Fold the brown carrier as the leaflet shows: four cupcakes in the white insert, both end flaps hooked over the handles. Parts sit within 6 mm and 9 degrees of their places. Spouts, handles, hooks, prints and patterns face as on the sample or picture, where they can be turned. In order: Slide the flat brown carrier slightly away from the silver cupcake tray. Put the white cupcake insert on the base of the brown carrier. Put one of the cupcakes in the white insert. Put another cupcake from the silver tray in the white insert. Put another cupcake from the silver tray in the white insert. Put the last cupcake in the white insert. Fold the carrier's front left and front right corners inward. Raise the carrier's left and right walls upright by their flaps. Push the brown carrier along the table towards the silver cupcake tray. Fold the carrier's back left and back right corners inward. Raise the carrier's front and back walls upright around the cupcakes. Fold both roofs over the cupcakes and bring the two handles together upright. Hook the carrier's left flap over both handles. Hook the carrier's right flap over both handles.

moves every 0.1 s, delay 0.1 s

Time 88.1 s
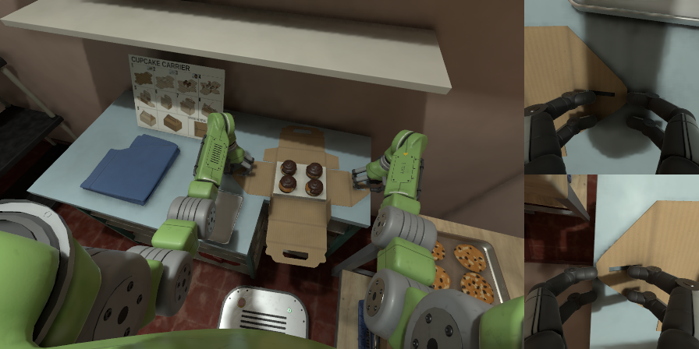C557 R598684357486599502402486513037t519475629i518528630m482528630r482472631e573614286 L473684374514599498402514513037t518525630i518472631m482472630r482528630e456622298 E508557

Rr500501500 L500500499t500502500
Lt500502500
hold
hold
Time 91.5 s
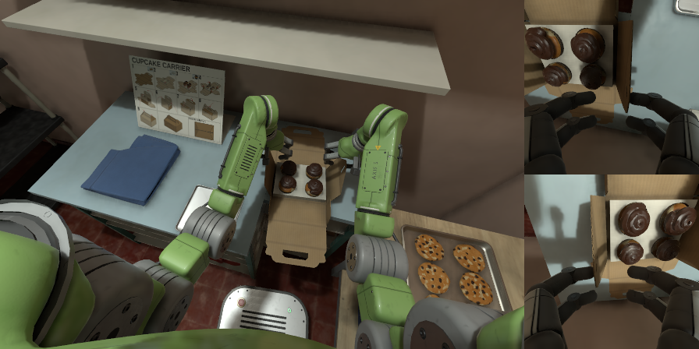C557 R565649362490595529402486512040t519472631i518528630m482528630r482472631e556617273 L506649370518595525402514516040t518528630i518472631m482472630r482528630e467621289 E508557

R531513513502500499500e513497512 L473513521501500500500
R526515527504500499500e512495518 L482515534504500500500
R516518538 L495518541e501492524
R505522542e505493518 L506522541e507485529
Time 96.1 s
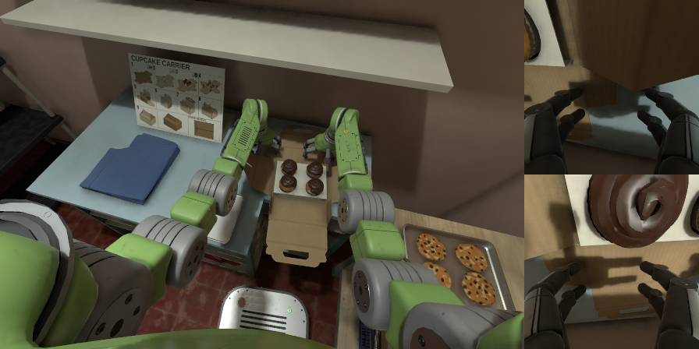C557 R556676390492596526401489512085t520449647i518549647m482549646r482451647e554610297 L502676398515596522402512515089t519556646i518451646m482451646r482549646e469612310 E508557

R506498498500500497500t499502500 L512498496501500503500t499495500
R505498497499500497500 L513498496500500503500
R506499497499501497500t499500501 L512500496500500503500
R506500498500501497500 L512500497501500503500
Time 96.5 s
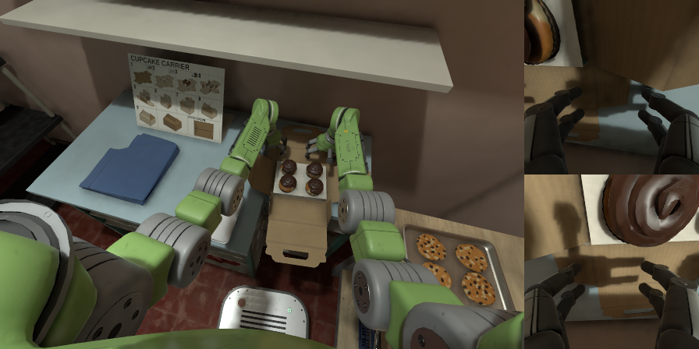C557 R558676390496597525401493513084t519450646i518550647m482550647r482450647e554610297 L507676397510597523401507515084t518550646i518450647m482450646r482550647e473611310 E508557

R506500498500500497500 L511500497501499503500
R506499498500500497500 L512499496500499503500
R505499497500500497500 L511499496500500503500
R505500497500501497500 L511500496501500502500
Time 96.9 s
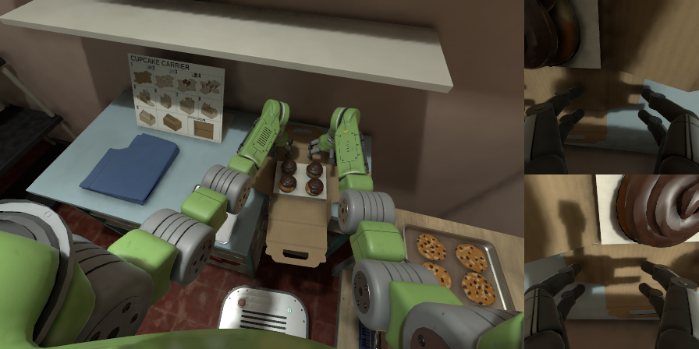C557 R561676389501597525401497513084t518450647i518550647m482550647r482450647e554610296 L512676396505597523401502514084t518550646i518450647m482450646r482550647e477609310 E508557

R504500498 L509499497501500502500
R502499498499500499500
hold
R499499499500500499500
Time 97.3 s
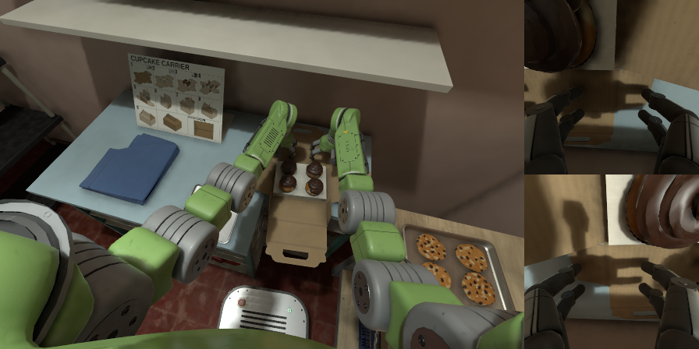C557 R563676389503597524401500514084t518450647i518550647m482550647r482450647e554610296 L515676395503597524401500514084t518550646i518450647m482450646r482550647e480607310 E508557

L499499499
hold
hold
R500502498 L500501498
R500505498 L500504498
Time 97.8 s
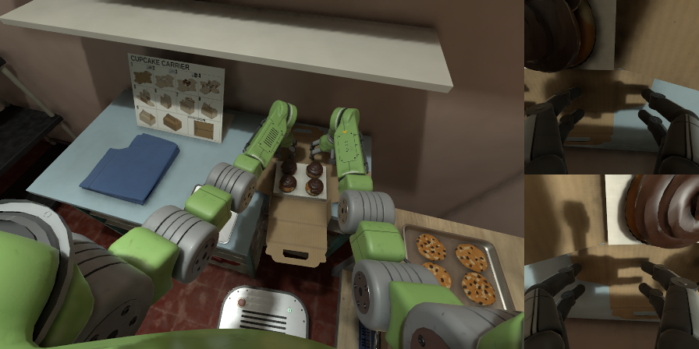C557 R563676389504597524401500514084t518450647i518550647m482550647r482450647e554610296 L515676395503597524401500514084t518550646i518450647m482450646r482550647e480607310 E508557

R499506499 L499506499
R499505499 L499505499
R499505498
hold
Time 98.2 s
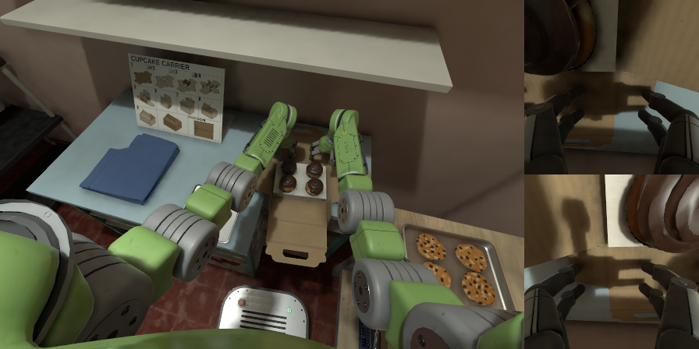C557 R563678389503597524401500514083t518450647i518550647m482550647r482450647e554610297 L516678396504597524401500514084t518550646i518450647m482450646r482550647e480607311 E508557

Ri500501500
hold
R500504498 Lt500498500i500503500m500504500r500498500
R500499498 L498498498t500492498i500508497m500509496r500492498
R499494498499500499500 L497494498t500489493i500512491m500513490r500489492
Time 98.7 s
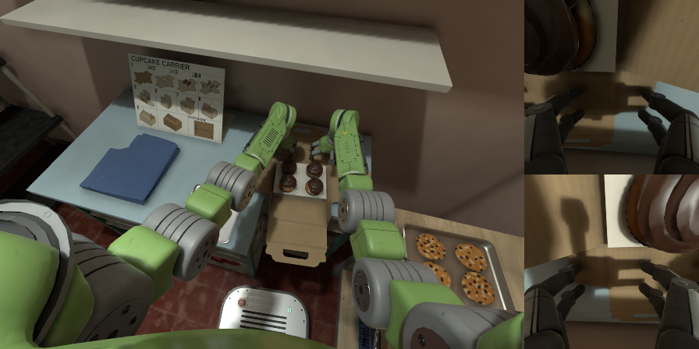C557 R563678389503597524401499514083t518450647i518549646m482550647r482450647e554610297 L516678396504597524401501514083t518550646i518450646m482451646r482550647e480607312 E508557

R494492499496500500500 L491492501499500500500t500490492i500513488m500514486r500488489
R488492500493500501500 L484493502498500498500t500492490i500512487m500512488r500488486
R484496499490500501500 L479496503497500497500t500489490i500509492m500504493r500490490
R483498499489500501500 L477501503496500498500i500504496m500503498r500496495
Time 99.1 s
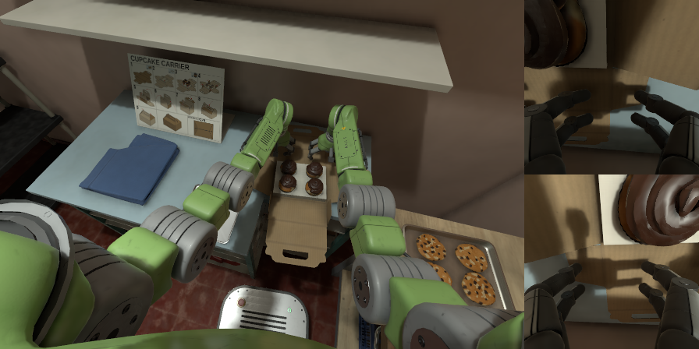C557 R560676389502598518401500514084t518450647i518550647m482550647r482450647e553607300 L512676396505597523401502514055t518537638i518466635m482468633r482535636e477607311 E508557

R487499499492500501500 L482502503497500498500i500503499m500502500r500497499
R492499499495500501500 L488501502t500499503i500503498m500507498r500497498
L494499499t500497503i500514494m500516494r500486494
R499498497499500500500 Lt500504501i500501500m500500499r500499500
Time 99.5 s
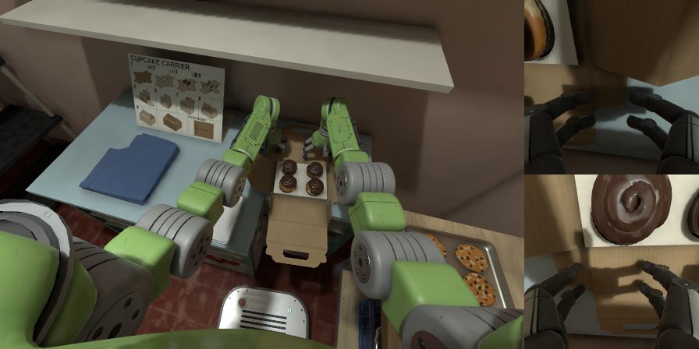C557 R555676388501600506401500514084t518450647i518550647m482550647r482450647e552598308 L505677397508598518401505514041t518528632i518472631m482472631r482529631e474607313 E508557

Lt500497496i500501500m500499500r500499500
Lt500500497i500493503m500492503r500506503
hold
R500499499 Li500497501
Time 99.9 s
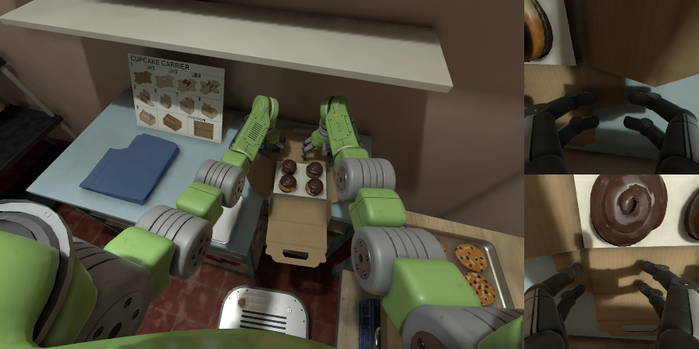C557 R555676388501600505401500514084t518450647i518550647m482550647r482450647e551597309 L504676398508598519401505514036t518527631i518475629m482475629r482525629e473607313 E508557

Rt500498500i500501500m500501500r500499500
Rt500492501i500507501m500507501r500493501
Rt500488502i500515501m500516501r500484501
Rt500480500i500520500m500521500r500480500
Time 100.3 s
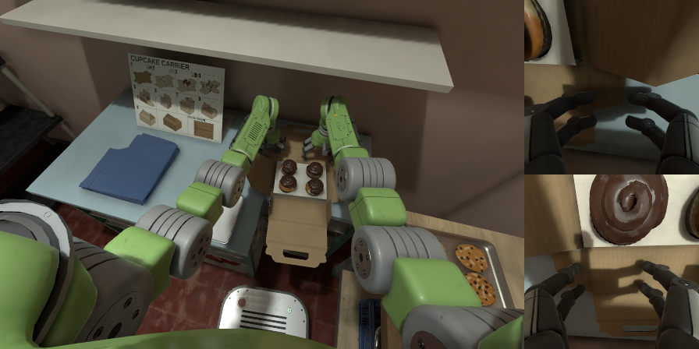C557 R555676388501600505401500514088t518448647i518552647m482551647r482448647e551597309 L504677397508598519401505514039t518528631i518472630m482472630r482527631e474607313 E508557

Ri500517499m500517499r500483499
hold
Rt500496499
hold
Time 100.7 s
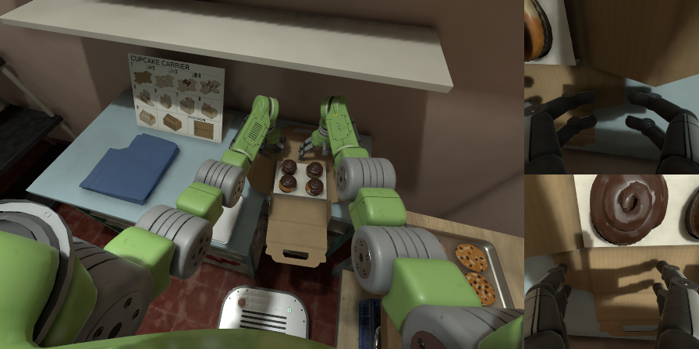C557 R555676389501600505401500514126t518428647i518573647m482573647r482427647e551597309 L504677398508598519401505514039t518528631i518472630m482472630r482528631e474607313 E508557

hold
R500502498
R500506497
R499508497
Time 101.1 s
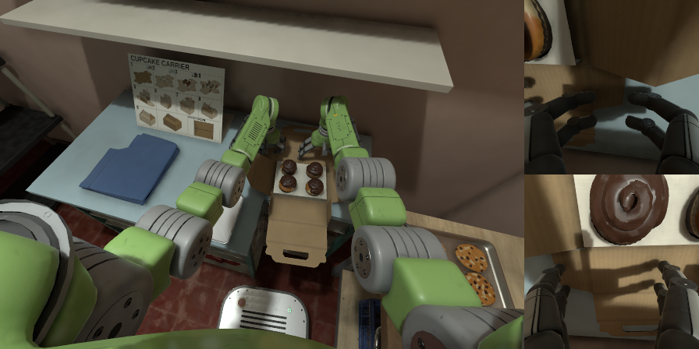C557 R555677389501600505401500514126t518426646i518574646m482574647r482426647e551597310 L504677398508598519401505514039t518528631i518472630m482472630r482528631e474607313 E508557

R499508497
R500505498
hold
R500501497
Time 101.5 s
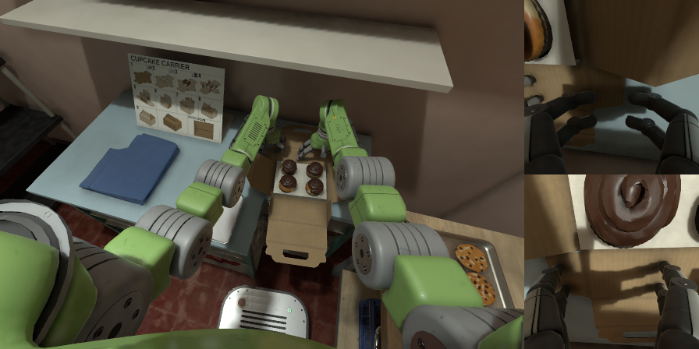C557 R555680389501600505401500514126t518426646i518575646m482574647r482426647e551597310 L504677398508598519401505514039t518528631i518472630m482472630r482528631e474607313 E508557

hold
Ri500499501
R499501497 L499499499
R495501497t500500501e498496501 L495499499
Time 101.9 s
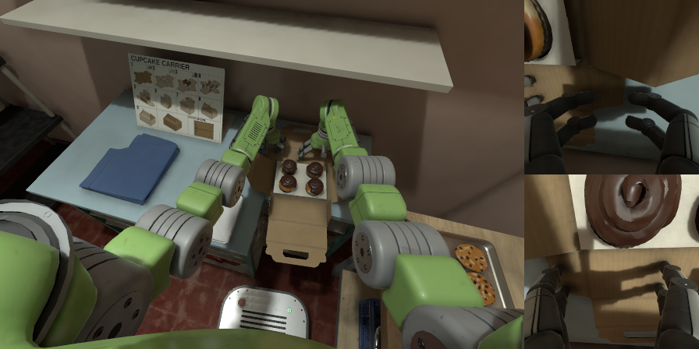C557 R555680389501600505401500514126t518426646i518575646m482574647r482426647e552597311 L505677398508598519401505514039t518528631i518472630m482472630r482528631e474607313 E508557

R490502497 L491499499
R485502497i500499500 L486499499
R482502497 L481500499
R480502497 L480500500
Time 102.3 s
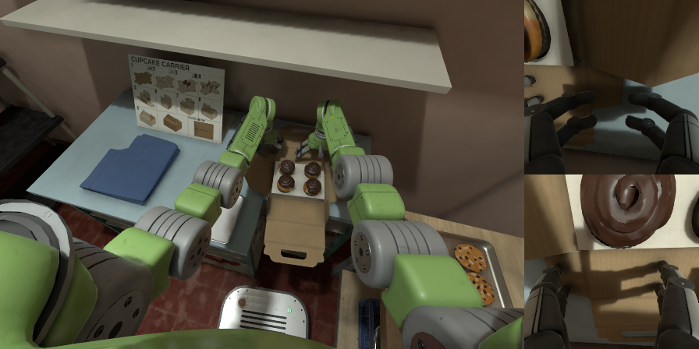C557 R552680389500600505401500514126t518425647i518573647m482574647r482426647e550596311 L501677398508598519401505514039t518528631i518472630m482472630r482528631e472608313 E508557

R479502497t500502501i500502499 L481500499
R483502496t501503501 L484499499
R487503496i500503499 L488499499
R493502496i500503499
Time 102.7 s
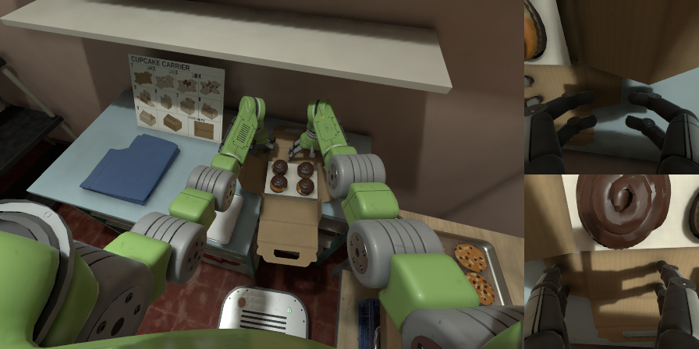C557 R544680389500600505401500514126t518425647i518572647m482574647r482426647e546596311 L494677398508598519401505514039t518528631i518472630m482472630r482528631e468611311 E508557

R497502496t500502500 L498499499
hold
hold
hold
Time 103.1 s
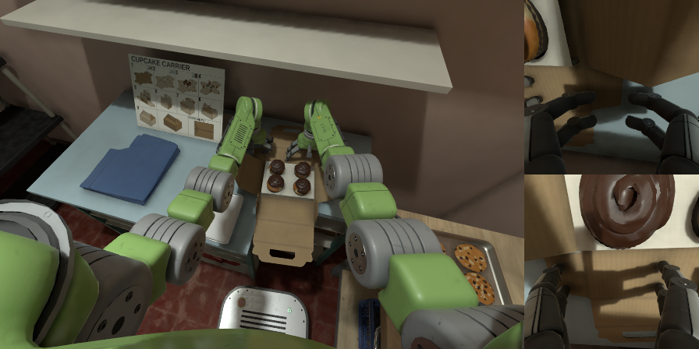C557 R543680389501600505401500514126t519426647i518574647m482574647r482426647e545596311 L492677398508598519401505514039t518528631i518472630m482472630r482528631e467611311 E508557

L500499499
R498502494 L499499496499501500500
R496502489 L497500490498501499500
R494502482 L495501484497500499500
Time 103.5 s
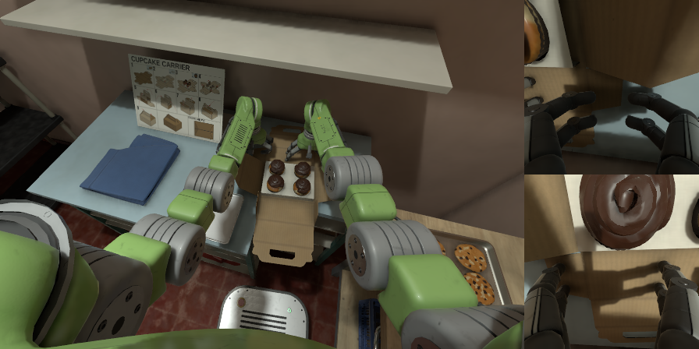C557 R542680389501600505401500514126t518426646i518575646m482574647r482426647e545597310 L492677397508598518401505515039t518528631i518472630m482472630r482528631e467611311 E508557

R492502475 L493501478496500499500
R491502472 L492501475495501499500
R492502472 L492502473494501498500
R492501473i500498501 L492502474494500498500
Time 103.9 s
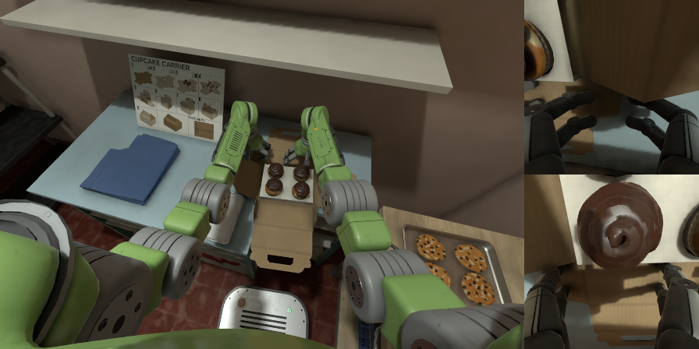C557 R539680380501600506401500514126t518426646i518576646m482574647r482426647e544606301 L489678388510599511401508515039t518528631i518472630m482472630r482528631e465615306 E508557

R492501474 L492503475494500499500
R492502475 L492503475494501499500
R492501475500501500500i500497501 L493502475494501498500
R492501476 L493502477495501499500
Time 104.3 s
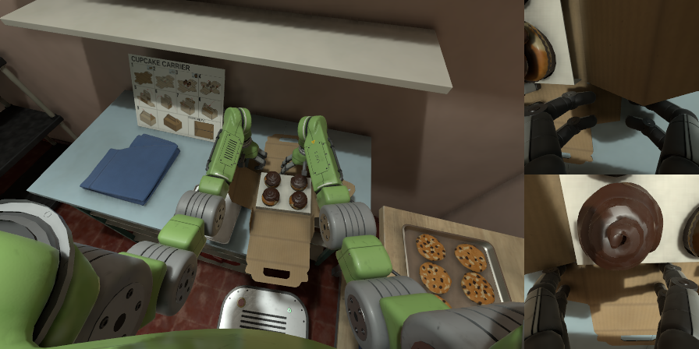C557 R536680370501600506401500514126t518426646i518576646m482574647r482426647e543613290 L486679377513599503402512515039t518528631i518472630m482472630r482528631e462619300 E508557

R494501480i500497501 L494501481496501499500
R496501487t500501501i500497501 L496501488
L499501495
R500502497
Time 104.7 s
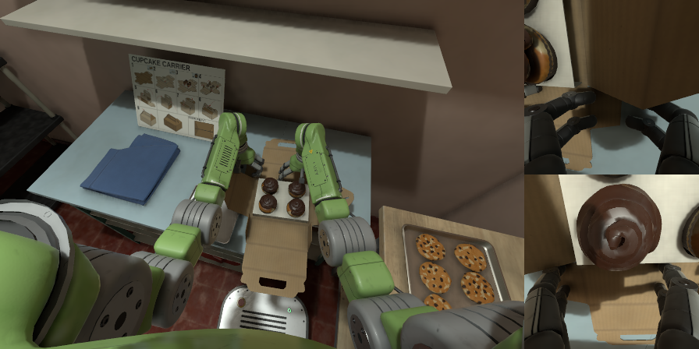C557 R534680364501600506401500515126t518426647i518575646m482574647r482426647e543617283 L484680370514599499402514515039t518528631i518472630m482472630r482528631e460622296 E508557

Ri500497501
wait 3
L501498499
Rt500502500
Ri500497502
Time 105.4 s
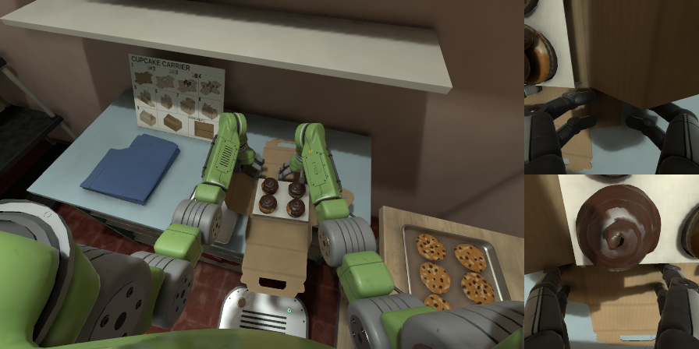C557 R534680364501600506401500515126t518426647i518574646m482574647r482426647e543617283 L484680370514599498402514515039t518528631i518472630m482472630r482528631e460622295 E508557

hold
hold
R500501496 L500500496
R499502493 L499500494
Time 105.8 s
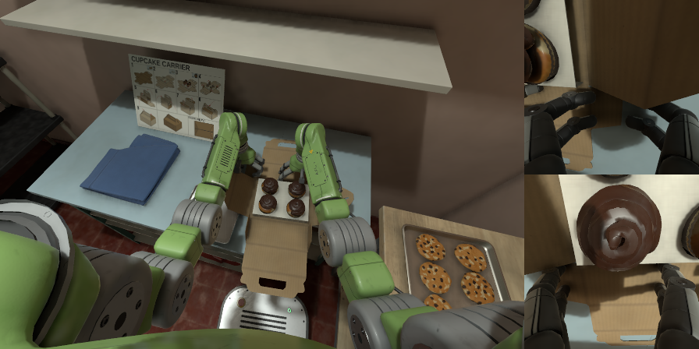C557 R534680364501600506401500515126t518426646i518574647m482574647r482426647e543617283 L484680370514599498402514515039t518528631i518472630m482472630r482528631e460622295 E508557

R499502491t501501501 L499499492
R499501491 L499499492
R499501491 L499499493
R500502492 L499500494
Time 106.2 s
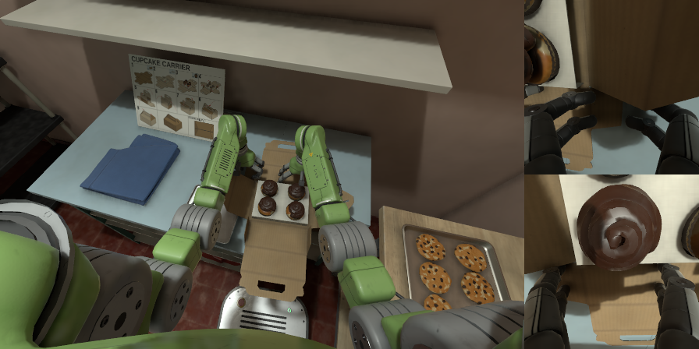C557 R533680361501600506401500515126t519426647i518574647m482574647r482426647e543618281 L484680367514599499402514515039t518528631i518472630m482472630r482528631e460623293 E508557

Ri500497501 L500500496
hold
R500502497i500497500
hold
R500501497
